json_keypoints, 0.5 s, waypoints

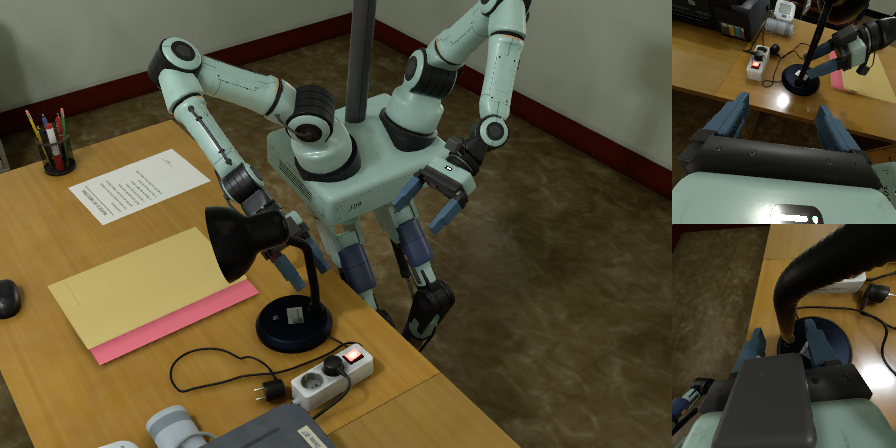R 276 -393 110, 76 19 -62, 24 -97 0, 58. L 325 -172 189, 9 -88 -47, -99 -10 0, 93. Camera 1311 -986 1105, -68 43 -59, 55 83 -3
{"right": {"points": [184.0, -415.3, 184.4, 266.3, -355.0, 110.1, 285.0, -430.7, 110.4]}, "left": {"points": [313.8, -67.0, 245.4, 268.7, -178.1, 188.7, 380.8, -166.6, 189.0]}}

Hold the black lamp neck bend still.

{"right": {"points": [139.4, -424.0, 280.7, 210.6, -364.3, 197.5, 233.1, -428.4, 198.4]}, "left": {"points": [312.2, -67.1, 245.9, 268.3, -178.5, 189.1, 380.3, -165.7, 189.2]}}
